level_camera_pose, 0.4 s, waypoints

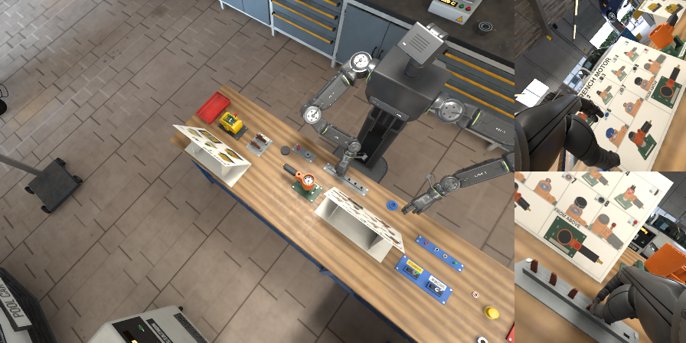R 321 1501 533, 13 99 -11, -65 0 -76, 0, tips 13 32 105, 14 45 106, 6 37 62, -8 34 55, -18 33 50. L 566 1330 287, -22 94 -26, 85 31 43, 58, tips 12 -4 105, 20 -74 106, 5 -75 106, -8 -34 56, -18 -33 50. Base. Camera 1548, -11 93 35, 99 12 0
R580875383513599489435500424000t500500500i500500500m500500500r500500500l500500500 L642833322478594474585531543058t500500500i500500500m500500500r500500500l500500500 B500500500

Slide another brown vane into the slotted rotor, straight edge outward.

R580870383t501507497i501492497m500500497r500500498l501500498
